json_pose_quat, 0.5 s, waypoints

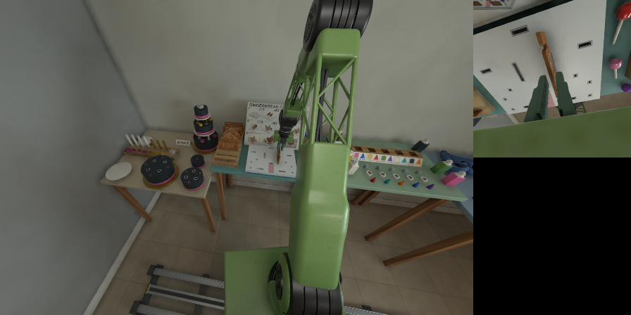R 753 -140 933, 1 0 -100, -22 -97 0, 15. Base. Camera 21 189 1633, 70 -5 -71, -7 -100 0
{"arm": {"position": [0.753, -0.140, 0.933], "rotation": [0.000, -0.994, 0.112, -0.003], "gripper": 0.015}, "base": [0.000, 0.000, 0.000]}

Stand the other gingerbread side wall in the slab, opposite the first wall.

{"arm": {"position": [0.786, -0.024, 0.963], "rotation": [-0.001, -0.988, -0.153, 0.000], "gripper": 0.026}}
